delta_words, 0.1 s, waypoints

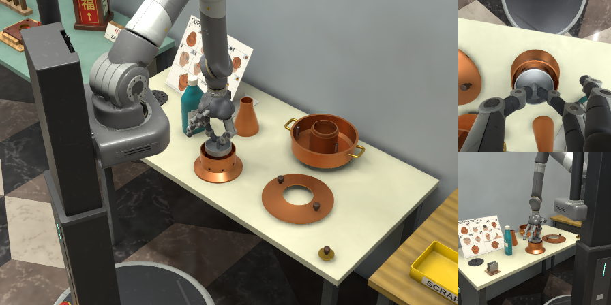R -35 1420 1789, 1 100 -1, -80 1 59, 6, tips 0 -16 175, 30 95 176, 0 14 177, -30 95 176. Base. Camera 1546, 0 64 77, 100 0 0

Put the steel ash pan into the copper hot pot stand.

R down 17 away 1 cw 1 close 6t500514494i500500500m500480491r500500500 B500500500
